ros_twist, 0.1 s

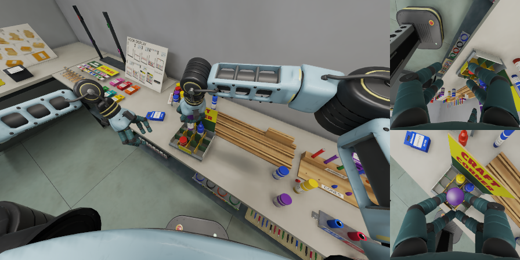R 488 82 221, 31 13 -94, 38 -93 0, 25, tips 18 -20 130, 19 21 131, -19 6 127, -19 -6 127. L 395 263 175, -2 -45 -89, 100 1 -2, 45, tips 18 31 131, 19 -31 131, -19 -31 131, -19 31 131. Base. Camera 129 14 597, 62 9 -78, 15 -99 0

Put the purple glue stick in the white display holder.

right_twist: {linear: {x: 0.002, y: 0.013, z: -0.021}, angular: {x: 0.00, y: 0.00, z: 0.00}}
right_gripper: {position: 0.011}
right_thumb: {thumb_x: 0.000, thumb_y: 0.000, thumb_z: 0.000}
right_index: {index_x: 0.000, index_y: 0.000, index_z: 0.000}
right_middle: {middle_x: 0.000, middle_y: 0.000, middle_z: 0.000}
right_ring: {ring_x: 0.000, ring_y: 0.000, ring_z: 0.000}
left_twist: {linear: {x: 0.000, y: 0.000, z: 0.000}, angular: {x: 0.00, y: 0.00, z: 0.00}}
left_gripper: {position: 0.045}
left_thumb: {thumb_x: 0.000, thumb_y: 0.000, thumb_z: 0.000}
left_index: {index_x: 0.000, index_y: 0.000, index_z: 0.000}
left_middle: {middle_x: 0.000, middle_y: 0.000, middle_z: 0.000}
left_ring: {ring_x: 0.000, ring_y: 0.000, ring_z: 0.000}
cmd_vel: {linear: {x: 0.000, y: 0.000}, angular: {z: 0.00}}
